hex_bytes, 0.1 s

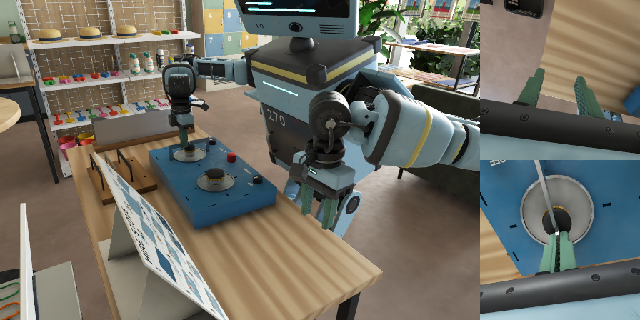R -201 498 1089, 0 100 0, 49 0 -87, 3. L 153 398 531, 1 100 -1, -57 1 82, 46. Base. Camera 614, 0 46 89, 100 0 0

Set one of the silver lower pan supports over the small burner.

800800800800800800B9C80080080080080080095B800800800
